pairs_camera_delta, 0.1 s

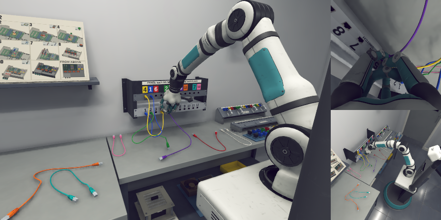R 19 10 1009, -19 77 61, -89 12 -43, 6, tips 0 -3 142, -15 5 114, 5 11 139, -10 15 142, 20 7 89. Base. Camera 1308, 2 -96 -27

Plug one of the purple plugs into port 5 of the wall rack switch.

position x=-4 y=-7 z=+4 rotation rx=+1.6 ry=-0.1 rz=+0.6 grip=-6 thumb thumb_x=+0 thumb_y=+16 thumb_z=-13 index index_x=-4 index_y=+1 index_z=-7 middle middle_x=-5 middle_y=-10 middle_z=-7 ring ring_x=+2 ring_y=-10 ring_z=-5 little little_x=-1 little_y=-1 little_z=+4 | base forward=+0 left=+0 turn_left=+0.0
